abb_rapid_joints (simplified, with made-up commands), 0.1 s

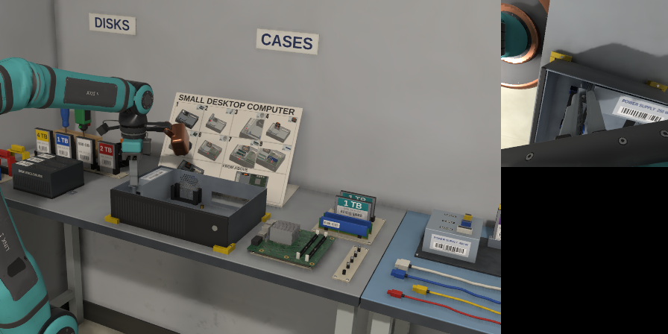R joints 22 -22 125 0 76 60, 400 -135 900, 0 0 -100, 99 14 0, 8. Base. Camera -974 -509 1430, 94 5 -32, 6 -100 5
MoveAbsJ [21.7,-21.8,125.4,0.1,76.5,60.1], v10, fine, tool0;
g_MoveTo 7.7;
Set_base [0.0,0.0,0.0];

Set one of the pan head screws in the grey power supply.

MoveAbsJ [21.8,-21.7,125.5,0.1,76.4,60.1], v10, fine, tool0;
g_MoveTo 22.7;
Set_base [0.0,0.1,0.0];
